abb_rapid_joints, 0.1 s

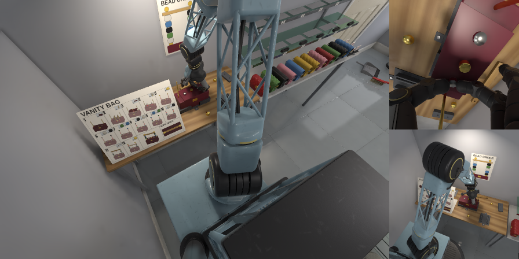R joints 25 26 11 121 -26 30 -15, 602 -190 104, 7 -16 -98, 92 38 0, 10, tips 0 -20 157, 30 95 176, 0 14 159, -30 95 176. Torso joints 464. Camera -2 170 799, 44 -25 -86, -49 -87 0
MoveAbsJ [24.6,25.8,10.7,121.0,-26.0,29.9,-15.4], vmax, fine, tool0;
g_MoveTo 10.4;
Set_thumb [0.0,-20.0,157.0];
Set_index [30.3,94.7,175.9];
Set_middle [0.0,13.7,159.2];
Set_ring [-30.3,94.9,175.9];
Set_torso [464.1];

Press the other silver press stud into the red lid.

MoveAbsJ [24.9,25.5,10.9,121.1,-25.6,30.3,-15.8], vmax, fine, tool0;
g_MoveTo 0.0;
Set_thumb [0.0,-20.0,156.0];
Set_index [30.3,94.4,176.1];
Set_middle [0.0,12.7,159.2];
Set_ring [-30.3,94.5,176.1];
